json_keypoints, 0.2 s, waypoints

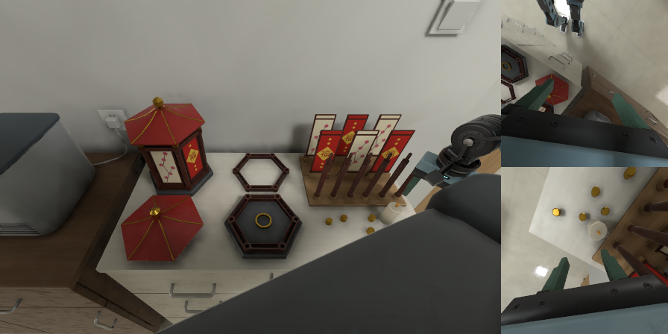R 255 -579 105, 1 0 -100, 93 37 0, 60. L 270 226 372, 0 0 -100, 0 100 0, 110. Base. Head -23 46. Camera 110 -31 578, 64 -27 -72, -39 -92 0
{"right": {"points": [254.1, -579.0, 224.9, 217.9, -594.1, 104.8, 291.7, -564.3, 105.1]}, "left": {"points": [269.9, 225.8, 491.5, 269.5, 291.1, 371.7, 269.8, 161.1, 371.4]}, "base": [0.0, 0.0, 0.000], "head": [-0.396, 0.798]}

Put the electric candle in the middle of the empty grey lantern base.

{"right": {"points": [250.9, -566.8, 228.5, 214.8, -582.0, 108.3, 288.6, -552.2, 108.7]}, "left": {"points": [269.9, 225.9, 491.8, 269.5, 291.2, 371.9, 269.7, 161.2, 371.6]}, "base": [-0.1, -0.1, 0.000], "head": [-0.394, 0.797]}
